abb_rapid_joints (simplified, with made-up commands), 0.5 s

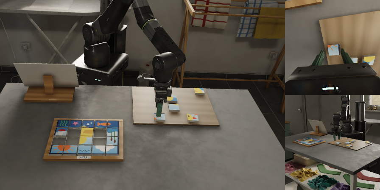R joints -57 52 62 0 66 128, 451 484 61, 1 -1 -100, -94 -33 0, 55. Torso joints 456. Base. Camera 1543 732 862, -80 -24 -55, -32 94 6
MoveAbsJ [-57.2,52.2,62.1,-0.4,65.7,128.2], v10, fine, tool0;
g_MoveTo 55.4;
Set_torso [455.8];
Set_base [0.0,0.0,0.0];

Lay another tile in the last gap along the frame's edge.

MoveAbsJ [-58.1,52.6,62.3,-0.2,65.0,129.3], v30, fine, tool0;
Set_base [0.1,0.0,0.0];
